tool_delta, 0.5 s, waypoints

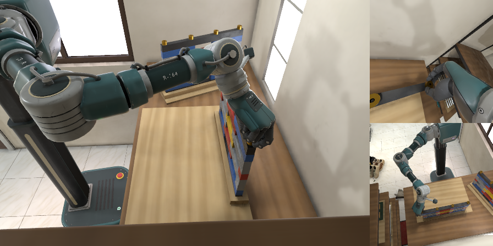R 159 444 400, -1 100 1, 78 1 -63, 14, tips 16 33 124, 24 61 125, 7 62 125, -9 40 58, -21 41 52. Base. Camera 743, -1 70 72, 100 2 0

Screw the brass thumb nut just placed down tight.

R501502499499501618486t501516495i499493498m499493497r499503498l500500500 B500500500
